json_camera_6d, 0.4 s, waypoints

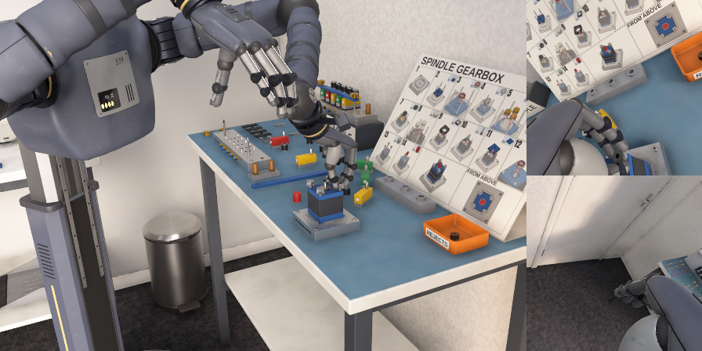R -15 -100 747, 5 92 38, 87 15 -47, 96, tips 15 -12 123, 21 106 124, 4 106 125, -13 107 122, -28 104 102. L 164 13 1168, 5 92 38, -77 28 -57, 7, tips 15 -33 124, 24 -55 126, 6 -56 125, -10 -43 57, -22 -42 51. Base. Camera 575, -5 -92 -38
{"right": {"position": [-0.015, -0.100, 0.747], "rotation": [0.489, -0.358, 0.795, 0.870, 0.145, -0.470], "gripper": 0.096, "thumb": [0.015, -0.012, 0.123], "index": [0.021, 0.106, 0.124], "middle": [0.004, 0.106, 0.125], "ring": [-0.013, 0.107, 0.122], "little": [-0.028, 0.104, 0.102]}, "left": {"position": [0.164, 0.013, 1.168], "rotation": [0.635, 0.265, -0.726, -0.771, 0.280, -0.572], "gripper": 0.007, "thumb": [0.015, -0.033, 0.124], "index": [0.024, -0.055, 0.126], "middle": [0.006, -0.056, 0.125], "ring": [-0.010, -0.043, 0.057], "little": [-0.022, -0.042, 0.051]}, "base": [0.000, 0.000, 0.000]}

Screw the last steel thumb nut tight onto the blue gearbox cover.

{"right": {"position": [-0.015, -0.100, 0.748], "rotation": [0.489, -0.358, 0.795, 0.870, 0.145, -0.471], "gripper": 0.096, "thumb": [0.015, -0.012, 0.123], "index": [0.021, 0.106, 0.124], "middle": [0.004, 0.106, 0.125], "ring": [-0.013, 0.107, 0.122], "little": [-0.028, 0.104, 0.102]}, "left": {"position": [0.163, 0.014, 1.169], "rotation": [-0.188, 0.382, -0.905, -0.981, -0.028, 0.192], "gripper": 0.000, "thumb": [0.015, -0.044, 0.121], "index": [0.023, -0.049, 0.124], "middle": [0.006, -0.052, 0.123], "ring": [-0.010, -0.043, 0.056], "little": [-0.021, -0.042, 0.051]}, "base": [0.000, 0.000, 0.000]}
